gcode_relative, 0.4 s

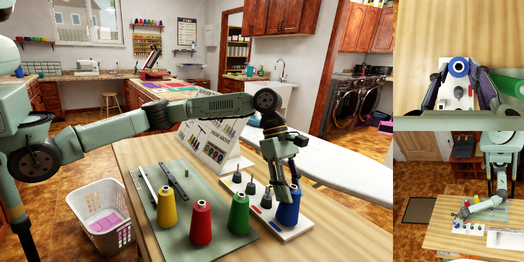R 813 -342 110, 0 -50 -87, -100 -1 0, 43. Base. Camera 383 -638 448, 42 83 -36, 89 -45 2

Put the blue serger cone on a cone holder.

G91 G1 X-0.1 Y-0.2 Z-4.6 A0.0 B0.0 C0.0 S33.5
